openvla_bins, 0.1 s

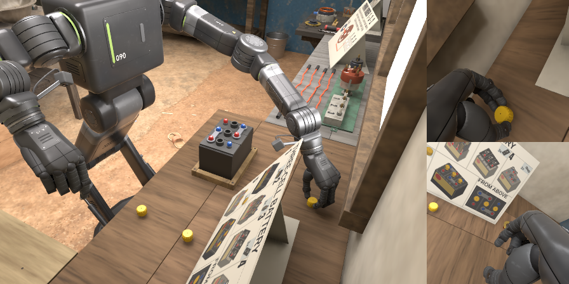R -265 87 595, -1 80 60, 81 36 -46, 20, tips 15 22 124, 15 72 126, 6 44 74, -10 41 66, -21 39 59. L 277 159 860, -2 80 60, -53 -52 67, 22, tips 15 -27 125, 24 -64 125, 6 -64 126, -10 -41 66, -21 -39 60. Base. Camera 671, 2 -80 -61

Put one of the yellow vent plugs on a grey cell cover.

128 128 128 128 128 128 54 128 128 128 128 128 128 128 128 128 128 128 128 128 128 128 128 128 128 128 128 128 55 128 128 128 128 130 128 128 128 128 128 128 128 128 128 128 128 128 128
